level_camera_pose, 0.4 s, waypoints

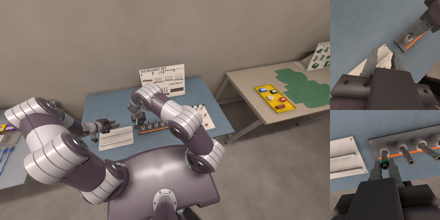R -181 769 371, 1 100 0, 97 -1 22, 20. L -348 707 340, 41 74 54, 80 -1 -60, 34. Base. Camera 886, 0 84 54, 100 0 0
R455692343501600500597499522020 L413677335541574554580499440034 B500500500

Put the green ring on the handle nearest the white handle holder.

R455694343501600500597499522000 L413677335540574554581499441034
